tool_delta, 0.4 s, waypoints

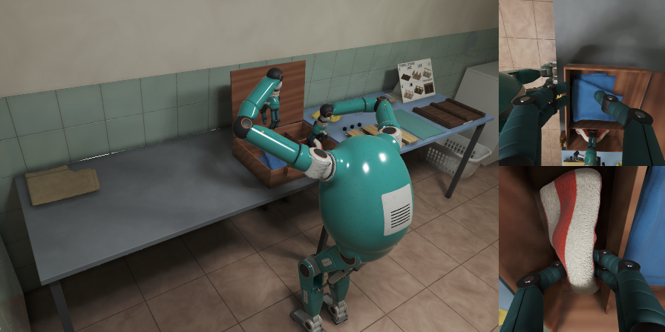R 453 1078 1887, -10 98 17, -84 1 -54, 16, tips 0 -19 145, 12 13 146, -12 14 146. L 153 819 1589, -2 100 -1, -54 0 84, 36, tips 0 27 145, 12 -26 147, -12 -26 146. Base. Camera 1153, 4 55 83, 100 -8 0

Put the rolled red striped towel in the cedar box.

R489496516500510500486t500502499i500499500m500498499 L500500500500500500499t500500500i500500500m500500500
